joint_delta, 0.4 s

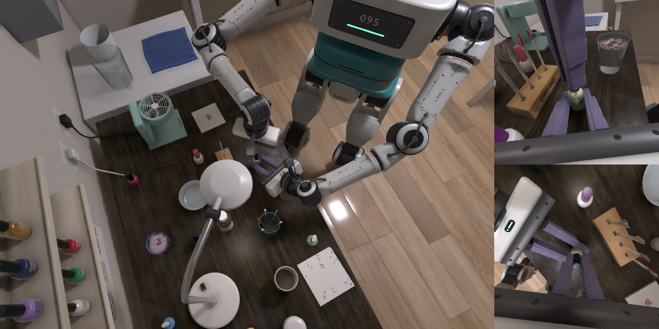R joints 68 35 -71 97 -107 98 49, 470 -163 79, -1 0 -100, 15 -99 0, 14. L joints 60 -1 -79 39 -53 64 -95, 469 -168 21, -30 -81 -50, -94 34 0, 27. Torso joints 325. Base. Camera 858 41 994, -34 -21 -91, -46 89 -4

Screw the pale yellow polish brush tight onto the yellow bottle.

R469495542503476520995494 L499501500502500499499490 B500500500
